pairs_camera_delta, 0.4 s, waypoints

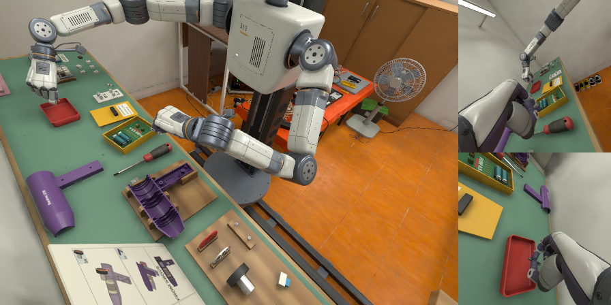R -624 -181 786, -35 65 67, 28 76 -59, 0, tips 18 38 107, 20 52 109, 6 45 62, -10 43 56, -22 42 51. L -191 -67 663, -53 34 78, 64 76 11, 0, tips 21 -44 81, 18 -48 124, 6 -44 74, -10 -41 66, -22 -39 60. Base. Camera 1399, 14 -67 -73

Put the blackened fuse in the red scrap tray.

R: position x=-4 y=+30 z=+29 rotation rx=+0.8 ry=-1.4 rz=-2.1 thumb thumb_x=+1 thumb_y=+12 thumb_z=-7 index index_x=+1 index_y=-11 index_z=-7 middle middle_x=+0 middle_y=-1 middle_z=+1 ring ring_x=+1 ring_y=-1 ring_z=+0 little little_x=+0 little_y=+0 little_z=+0 | L: position x=-1 y=+1 z=+0 rotation rx=-0.3 ry=+0.3 rz=+0.3 thumb thumb_x=+1 thumb_y=-1 thumb_z=+0 index index_x=+0 index_y=+0 index_z=+0 middle middle_x=+0 middle_y=+1 middle_z=+0 ring ring_x=+0 ring_y=+1 ring_z=+1 little little_x=+0 little_y=+0 little_z=+1 | base forward=+0 left=+0 turn_left=+0.0
